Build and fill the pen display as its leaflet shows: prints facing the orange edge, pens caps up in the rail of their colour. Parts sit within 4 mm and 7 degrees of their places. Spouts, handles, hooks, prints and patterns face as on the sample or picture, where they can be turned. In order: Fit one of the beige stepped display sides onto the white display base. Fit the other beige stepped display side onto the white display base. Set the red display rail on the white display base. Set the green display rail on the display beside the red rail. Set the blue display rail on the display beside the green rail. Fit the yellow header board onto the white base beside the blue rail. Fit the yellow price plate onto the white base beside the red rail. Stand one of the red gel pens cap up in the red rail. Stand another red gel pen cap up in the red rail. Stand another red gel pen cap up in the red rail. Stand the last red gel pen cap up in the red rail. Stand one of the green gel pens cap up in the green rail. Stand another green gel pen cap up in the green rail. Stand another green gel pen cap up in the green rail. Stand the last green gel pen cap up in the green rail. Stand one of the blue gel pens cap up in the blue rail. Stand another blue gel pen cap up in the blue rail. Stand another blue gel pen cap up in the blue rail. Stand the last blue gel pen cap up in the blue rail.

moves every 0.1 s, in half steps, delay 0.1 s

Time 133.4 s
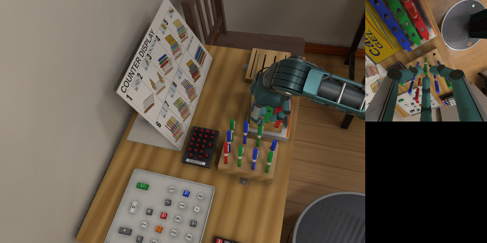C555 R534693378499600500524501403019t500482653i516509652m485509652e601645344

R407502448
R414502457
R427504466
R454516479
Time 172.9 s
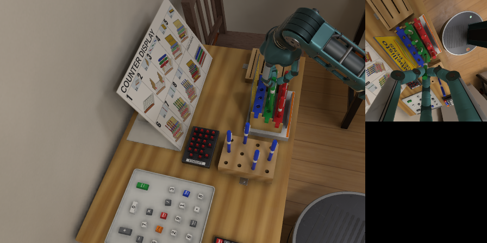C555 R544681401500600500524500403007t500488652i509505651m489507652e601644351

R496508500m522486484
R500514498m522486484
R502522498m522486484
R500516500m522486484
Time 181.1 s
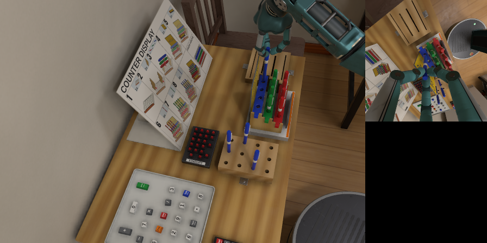C555 R543678427500600500523500403006t500488651i509505651m489506652e593638366

R500516500m533479470
Rm533479470
Rm533479470
Rm533479470
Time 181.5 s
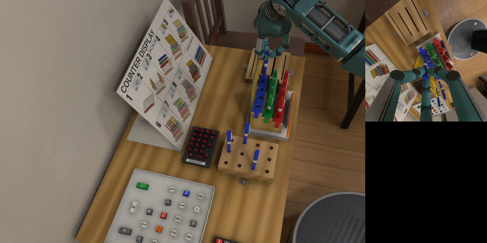C555 R543681427500600500523500403006t500488651i509505651m489506652e594639366

R500502500t499524484i471484477m530480473
R502516500500500502500t499519489i478488484m524484481
R502534500500500504500t499515492i483491489m519486486
R504554502501500506500t499512494i486493492m516488489
R506566503501500508500t499510495i489494494m513489491
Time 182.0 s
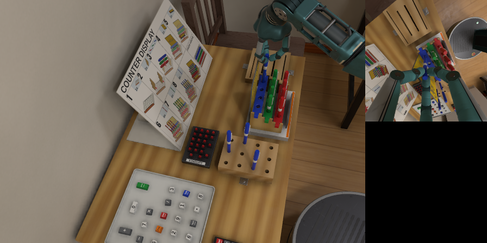C555 R543686428498600500523500403007t500488651i509505651m489506652e595639365

R506560501t499509495i491495495m511491492
R502544500t499508496i492496496m510491494
R500524500t499507496i493496496m509492494
Ri494497497m509492495
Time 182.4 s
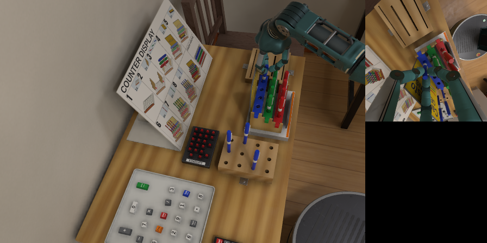C555 R544697428495600500523501403008t500487652i510506652m489506652e597641363

Rt499507497m508492495
Rt499506497i495497498m508493495
Rt500505498i496498498m506494496
R500498500t500502499i499499499m502498499
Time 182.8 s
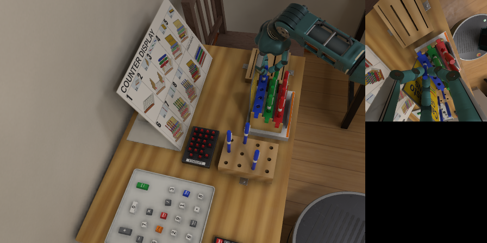C555 R544697428495600500523502403009t500487652i510506652m489506652e597641363

Rt500499500i501500500m499500500
R500498500m499501500
R500496500t500498500i502501500m499501500
R500484500t500498500i502501500m498501500
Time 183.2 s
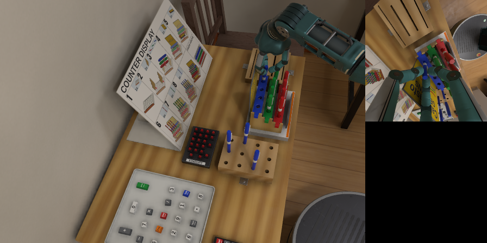C555 R544697428495600500523502403012t500485652i511506652m487507653e597641363

R500472500i502501500
R500462498i503502500m498501500
R501460492t500499500
R501472468
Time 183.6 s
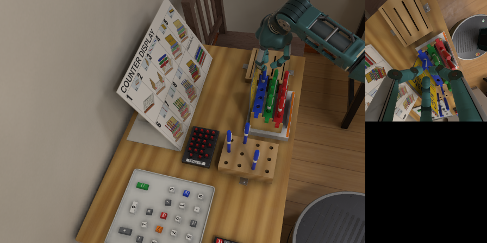C555 R544691428495600501523502403017t500483652i514508652m485508653e597641363

R504490442t500499500
R507502416
R507506400500500498500
R501510392
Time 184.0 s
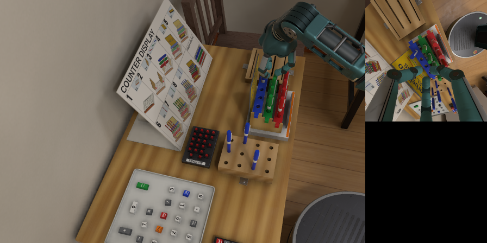C555 R545688414495600501523502403019t500482652i515509652m485509653e601643357

R495510393498500496500m499500500
R487510394
R479508397
R471510396498500498500
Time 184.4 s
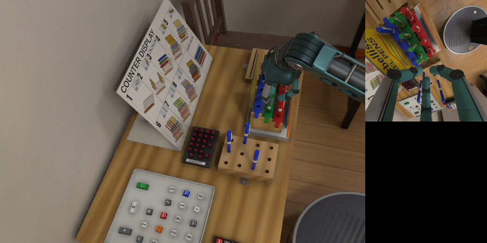C555 R543691390497600501523501403019t500482652i515509652m484509653e607646346

R464508400
R456508401498500498500
R452508406498500498500
R453508417498500498500
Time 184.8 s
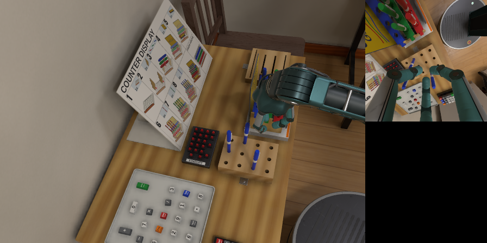C555 R534692369499600501523501403019t500482652i515509652m484509653e603646342

R459512431
R475522455
R488532477
R497536494
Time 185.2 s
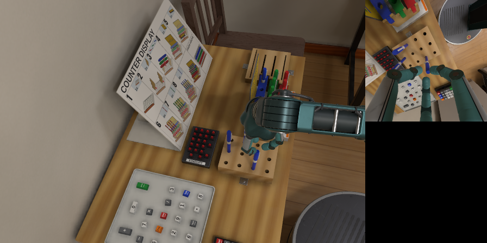C555 R528696359500600501523501403019t500482652i515509652m484509653e598644340

R498530500
R500518502
hold
R500502500
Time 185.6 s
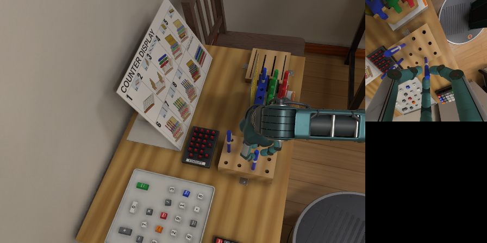C555 R528701359499600500523500403019t500482652i515509652m484509653e598644340

hold
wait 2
R502500496t500504501i497498501m505497500
R503500490
R503500492t500505500i496498500m505497500
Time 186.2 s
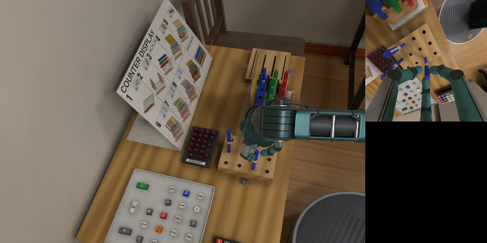C555 R528701359499600500523500403018t500483652i515509652m485509653e598644340

Rt500504498i495497498m504497498
Rt500513493i484490490m516491490
R502498500t500521487i474485480m526485480
R502484500t500523486i472484478m528484478
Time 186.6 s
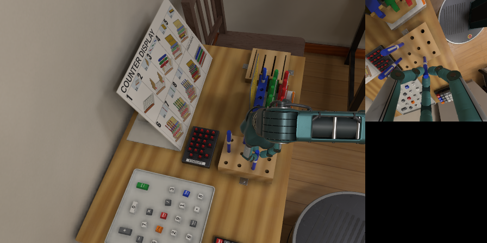C555 R528701358499600500523500403009t500487652i511507652m489506652e599645340

R500464500t500524485i471483477m529483476
R498436500t500523486i473484479m528484478
R500412500500502498500t500518490i478487485m524486483
R500398500
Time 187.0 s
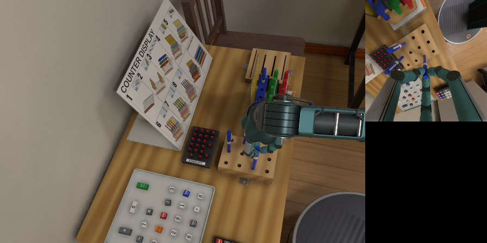C555 R528692358499600500523500403007t500488651i510506651m490506652e597644340

R500398502t500521487i475486481m527484479
R503418512t500524485i472484478m529483476
R505442529t500526483i469482474m532481473
R512472560
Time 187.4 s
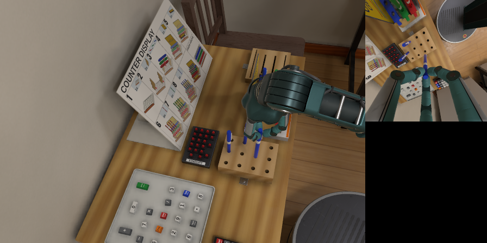C555 R529673359500600500522500403007t500488651i510506651m490506651e592643341

R515490586t500521488i475486482m526484480
R519500603t500518490i479488485m523486483
R521500609500498500500m523486483
R522500613m523486483
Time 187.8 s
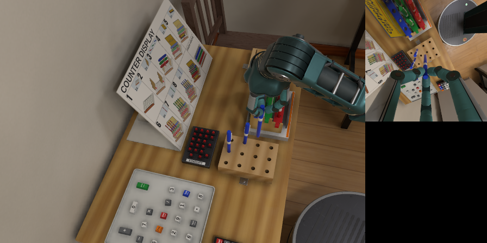C555 R532671377500600500522500403007t500488652i510506651m490506652e593643347

R520500613t500521487i476486482m526484480
R520500611t500523486i473485479m528483477
R521500609t500526483i470483475m531481473
R521498607i471483476
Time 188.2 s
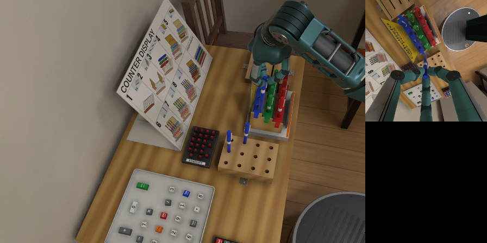C555 R536671397500600499523499403007t500488652i510506651m490506651e593642353

R520500599m531481474
R514506576m531481474
R509514551
R503524524t500523486i473485479m528482477
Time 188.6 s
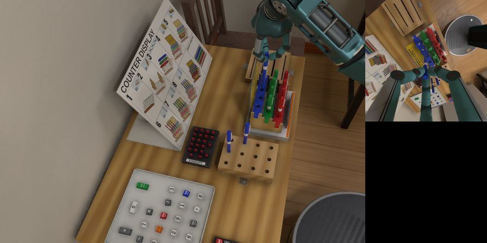C555 R540671417500600499523499403007t500488651i510506651m490506651e592639362

R501528506t500518490i479488486m522486484
R500522498m522485484
Rm523485483
Rm522485483
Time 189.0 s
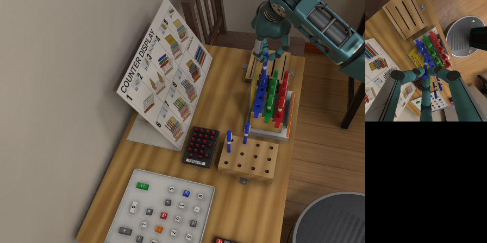C555 R541676420500600500523500403007t500488652i510506651m490506652e593639363

Rm522485483
Rm522485484
Ri479488486m522485484
Rm522485484
Rm522485484
Rm522485484
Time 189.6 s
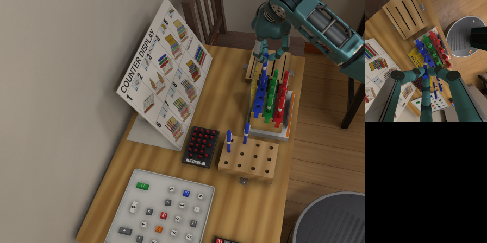C555 R541676420500600500523500403007t500488652i510506652m490506652e593639363

Rt499518490m522485484
Ri480489486m522485484
R500504498m521485484
R500510496m521485484
R500520496t499518490m521485484
R500524498t499518490i480489486m522485484
R500516500t499518490i479489486m522485484
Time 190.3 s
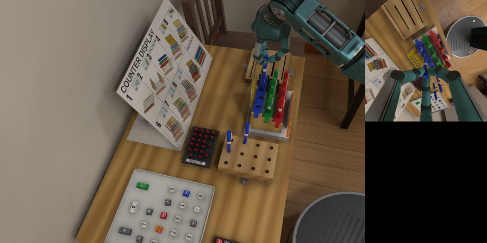C555 R541679419500600500523500403007t500488652i510506651m490506652e594640362

Rt499518490m522485484
Rt499518490m522485484
Rt499518490m521485484
R500502500t499516491i482490488m519486486
R502516500500500502500t499512494i486493492m515488490
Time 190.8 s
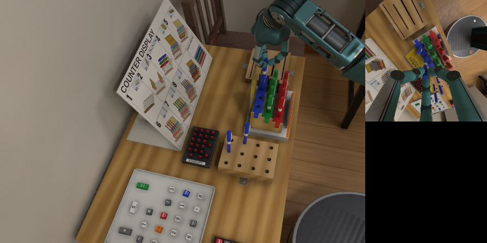C555 R541680420500600500523500403007t500488652i510506652m490506652e594640362

R502534500502500504500t499510495i489494494m512490492
R504556500501498506500t499508496i492496496m510491493
R506568501501498506500t499507497i494497497m508492495
R504562500502500504500t499506497i495497497m507493495
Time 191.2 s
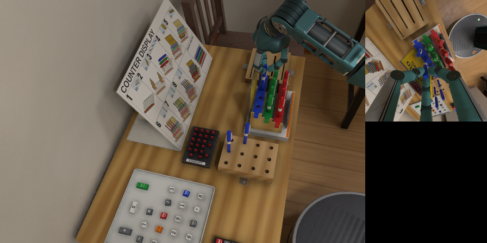C555 R541689420497600500524501403009t500487652i511506652m489506652e596641360

R502544502i495498498m507493496
R500522502t499506497m506493496
R500508500500500502500i496498498m506494496
Rm506493496
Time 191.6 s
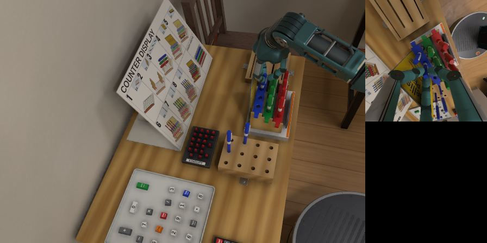C555 R542697420496600501524502403009t500487652i512507652m489506652e598642359

Rm507493495
Rm507493495
Rt500504498i497498499m505495497
R500498500t500501499i499499499m502498499
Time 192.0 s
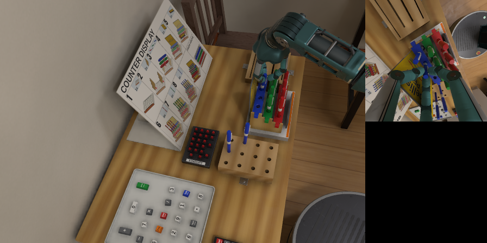C555 R542697420495600501524502403010t500487652i512507652m489506652e598642359

Rt500499500i501500500m499500500
Rt500499500i501501500m499501500
R500496500t500498500i502501500m498501500
R500484500t500498500i502501500m498501500
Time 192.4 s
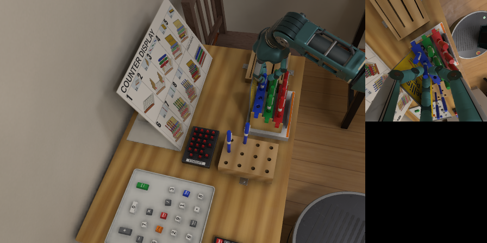C555 R542696420495600501524502403013t500485652i513507652m488507652e598642359

R500470500t500498500i503501500m498501500
R500460496t500498500m498501500
R501460488m498501500
R502474464500500498500
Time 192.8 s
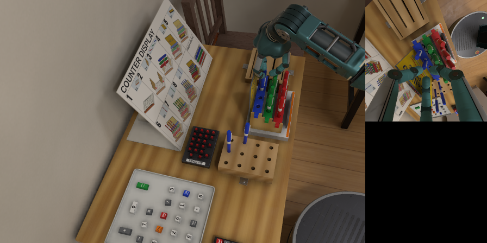C555 R542690419495600501524502403018t500483652i515509652m485508652e598642359

R501490436
R496502409498500496500
R487504396
R471506396498502496500
